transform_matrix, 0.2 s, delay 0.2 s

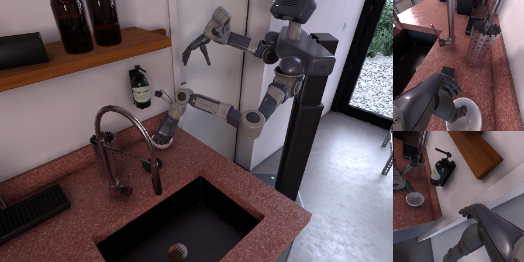R 490 63 1263, 0 0 -100, 100 0 0, 96, tips 15 -12 123, 21 106 124, 4 106 125, -13 107 122, -28 104 102. L 663 332 1018, 46 -42 -78, -24 -91 35, 32, tips 15 -23 124, 21 -70 125, 4 -70 125, -12 -71 122, -28 -73 109. Camera 418 1282 1705, 5 -82 -57, -100 -5 -2
right matrix: -0.001 1.000 -0.002 0.490 1.000 0.001 -0.001 0.063 -0.001 -0.002 -1.000 1.263; gripper: 0.096; thumb: 0.015 -0.012 0.123; index: 0.021 0.106 0.124; middle: 0.004 0.106 0.125; ring: -0.013 0.107 0.122; little: -0.028 0.104 0.102
left matrix: 0.856 -0.244 0.455 0.663 -0.034 -0.906 -0.423 0.332 0.515 0.346 -0.784 1.018; gripper: 0.032; thumb: 0.015 -0.023 0.124; index: 0.021 -0.070 0.125; middle: 0.004 -0.070 0.125; ring: -0.012 -0.071 0.122; little: -0.028 -0.073 0.109

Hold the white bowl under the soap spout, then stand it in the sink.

right matrix: -0.001 1.000 -0.001 0.490 1.000 0.001 0.000 0.063 0.000 -0.001 -1.000 1.263
left matrix: 0.857 -0.244 0.455 0.663 -0.033 -0.906 -0.422 0.332 0.515 0.346 -0.784 0.981; thumb: 0.015 -0.024 0.125; little: -0.027 -0.073 0.109
